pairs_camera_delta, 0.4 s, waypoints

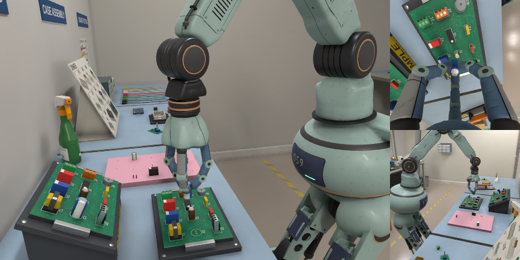R -16 111 617, 3 95 31, 77 18 -61, 12, tips 0 -14 145, 12 7 146, -12 7 145. Base. Camera 400, -3 -95 -31

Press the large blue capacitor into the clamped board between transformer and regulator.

position x=+17 y=+42 z=-32 rotation rx=-0.7 ry=-18.1 rz=-6.0 grip=+20 thumb thumb_x=+0 thumb_y=+30 thumb_z=-21 index index_x=-36 index_y=-22 index_z=-35 middle middle_x=+37 middle_y=-21 middle_z=-35 | base forward=+0 left=+0 turn_left=+0.0
